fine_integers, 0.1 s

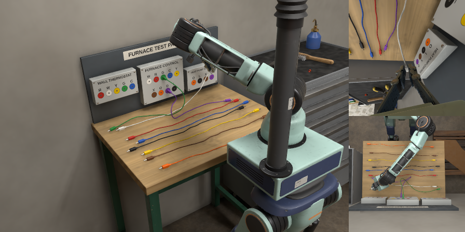R 670 -192 168, 26 -51 -82, 90 44 1, 11. Base. Camera -622 742 785, 77 -42 -48, -51 -86 -6
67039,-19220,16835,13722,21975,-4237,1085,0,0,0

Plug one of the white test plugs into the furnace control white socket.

67005,-15520,18935,11992,22875,-3758,0,-3,1,0
